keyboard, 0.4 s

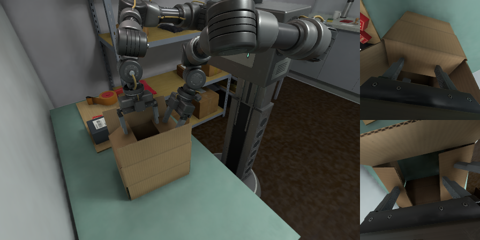R -151 453 546, 6 99 -13, 87 1 49, 110. L -45 483 575, -43 87 -24, 48 0 -88, 79. Base. Camera 695, -1 62 78, 100 2 0

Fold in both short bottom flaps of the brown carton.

R> d8 f26 w4 L> f5 s1
